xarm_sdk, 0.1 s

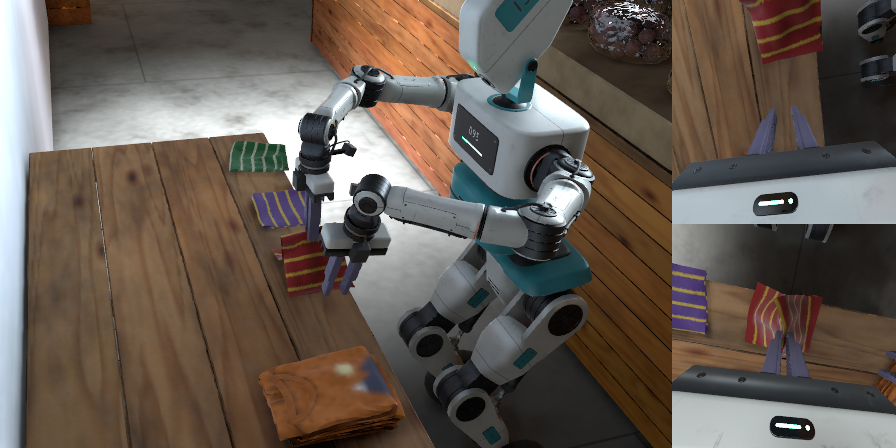R 544 30 907, 0 0 -100, -3 100 0, 9. L 558 242 911, 14 -24 -96, -99 0 -14, 28. Base. Camera 1015 1431 1864, -30 -79 -53, -95 32 6
right.set_servo_cartesian([543.8, 30.2, 907.4, 179.9, 0.0, -178.1])
right.set_gripper_position(58)
left.set_servo_cartesian([557.9, 242.4, 911.4, -171.7, -13.7, -92.1])
left.set_gripper_position(187)
base.move(0.0, 0.0, 0.0)

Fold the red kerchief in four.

right.set_servo_cartesian([537.2, 26.9, 935.2, 179.9, -0.1, -173.4])
right.set_gripper_position(32)
left.set_servo_cartesian([557.9, 242.5, 911.4, -171.7, -13.7, -92.1])
base.move(-0.1, 0.0, 0.0)
